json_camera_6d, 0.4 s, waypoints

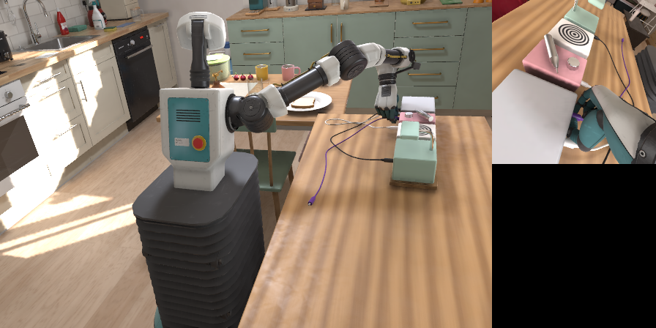R 560 -162 1533, 37 77 51, -43 63 -65, 3, tips 17 34 106, 18 58 108, 7 45 63, -10 43 56, -22 42 51. Base. Camera 1468, -10 -87 -47
{"arm": {"position": [0.560, -0.162, 1.533], "rotation": [0.824, -0.021, -0.565, -0.426, 0.634, -0.645], "gripper": 0.003, "thumb": [0.017, 0.034, 0.106], "index": [0.018, 0.058, 0.108], "middle": [0.007, 0.045, 0.063], "ring": [-0.010, 0.043, 0.056], "little": [-0.022, 0.042, 0.051]}, "base": [0.000, 0.000, 0.000]}

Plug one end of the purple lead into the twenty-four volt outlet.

{"arm": {"position": [0.557, -0.173, 1.528], "rotation": [0.824, -0.022, -0.566, -0.428, 0.630, -0.648], "gripper": 0.011, "thumb": [0.017, 0.028, 0.107], "index": [0.018, 0.065, 0.107], "middle": [0.007, 0.044, 0.069], "ring": [-0.010, 0.041, 0.061], "little": [-0.021, 0.040, 0.055]}, "base": [0.000, 0.000, 0.000]}
